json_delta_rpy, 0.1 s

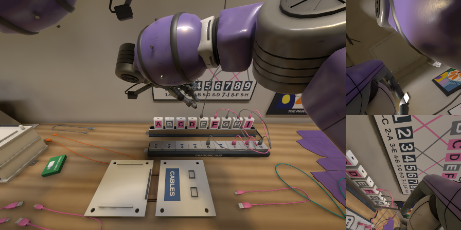R 573 -73 254, -21 -74 -64, 94 -32 7, 14, tips 15 26 124, 15 67 125, 6 43 74, -10 40 66. L 537 -96 530, 79 -62 -5, 62 79 0, 4, tips 17 -33 107, 18 -59 108, 6 -45 63, -10 -43 57. Base. Head 0 33. Camera 200 0 441, 84 0 -54, 0 -100 0

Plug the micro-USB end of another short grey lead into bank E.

{"right": {"position": {"x": 6.5, "y": 3.1, "z": 1.7}}, "left": {"grip": 0.00}}
